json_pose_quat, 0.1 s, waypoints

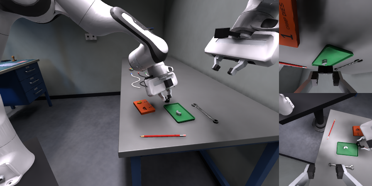R 644 -153 255, -46 21 -86, 41 91 0, 41. L 676 66 68, -3 -50 -87, 100 -7 1, 28. Camera 168 -242 366, 65 63 -43, 69 -72 -2
{"right": {"position": [0.644, -0.153, 0.255], "rotation": [0.256, -0.204, -0.943, -0.054], "gripper": 0.041}, "left": {"position": [0.676, 0.066, 0.068], "rotation": [0.178, 0.707, 0.659, -0.186], "gripper": 0.028}}

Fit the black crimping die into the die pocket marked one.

{"right": {"position": [0.645, -0.152, 0.255], "rotation": [0.254, -0.210, -0.943, -0.056]}, "left": {"position": [0.655, 0.082, 0.068], "rotation": [0.125, 0.847, 0.463, -0.228], "gripper": 0.001}}
